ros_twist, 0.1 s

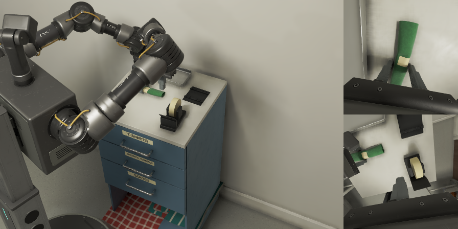R 562 -115 152, 0 0 -100, 28 -96 0, 0. L 605 61 18, 0 0 -100, -96 -27 0, 45. Base. Camera -455 -1250 1441, 50 53 -69, 71 -70 -2

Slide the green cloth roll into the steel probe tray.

right_twist: {linear: {x: 0.000, y: 0.000, z: 0.000}, angular: {x: 0.00, y: 0.00, z: 0.00}}
right_gripper: {position: 0.000}
left_twist: {linear: {x: 0.003, y: 0.003, z: -0.009}, angular: {x: 0.00, y: 0.00, z: 0.00}}
left_gripper: {position: 0.046}
cmd_vel: {linear: {x: 0.000, y: 0.000}, angular: {z: 0.00}}
